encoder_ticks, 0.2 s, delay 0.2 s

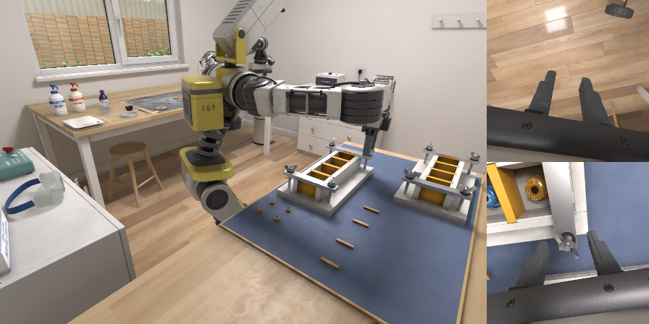R joints 105 70 -103 108 -85 90 -83, 409 -333 103, 0 0 -100, 86 52 0, 50. L joints 114 81 -90 119 -75 109 -50, 330 350 200, 0 0 -100, -100 2 0, 32. Torso joints 370. Base. Camera -309 -953 452, 35 83 -42, 92 -39 1
3243,2839,880,3278,1084,3069,1102,50,3342,2966,1029,3402,1199,3286,1476,32,370,0,0,2048

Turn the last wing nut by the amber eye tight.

3243,2840,880,3278,1083,3069,1102,17,3342,2966,1029,3402,1199,3286,1476,32,370,0,0,2048
